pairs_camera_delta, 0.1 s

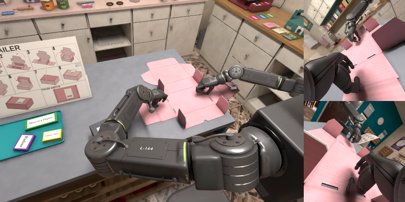R 265 -41 955, -38 64 67, -92 -19 -34, 15, tips 14 20 91, 14 59 91, 5 36 62, -8 34 55, -18 33 50. L 42 15 872, 13 53 84, -74 61 -27, 14, tips 14 -20 90, 14 -58 92, 5 -36 63, -8 -33 55, -18 -32 50. Base. Camera 685, 5 -66 -75

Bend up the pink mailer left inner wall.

R: position x=-2 y=+9 z=+8 rotation rx=+0.1 ry=+0.0 rz=+0.1 grip=-1 thumb thumb_x=+0 thumb_y=+0 thumb_z=+0 index index_x=-1 index_y=+0 index_z=+1 middle middle_x=+0 middle_y=+0 middle_z=+0 ring ring_x=+0 ring_y=+1 ring_z=+0 little little_x=+0 little_y=+0 little_z=+0 | L: position x=-63 y=+21 z=-17 rotation rx=-0.7 ry=-0.9 rz=+0.8 grip=+1 thumb thumb_x=+0 thumb_y=+0 thumb_z=+0 index index_x=+0 index_y=+0 index_z=+0 middle middle_x=+0 middle_y=+0 middle_z=+0 ring ring_x=+0 ring_y=+0 ring_z=+0 little little_x=+1 little_y=+0 little_z=+1 | base forward=+0 left=+0 turn_left=+0.0
